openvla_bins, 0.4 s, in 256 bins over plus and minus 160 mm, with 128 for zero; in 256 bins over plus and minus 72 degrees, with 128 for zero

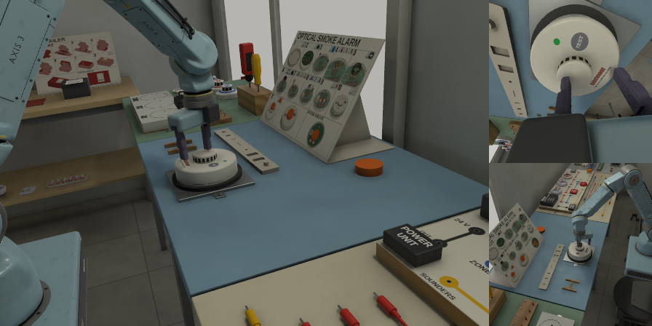R -87 -41 910, 10 92 38, -65 35 -68, 59. Base. Camera 384, -9 -92 -38

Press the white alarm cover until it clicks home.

125 139 128 128 129 128 207 128 128 128
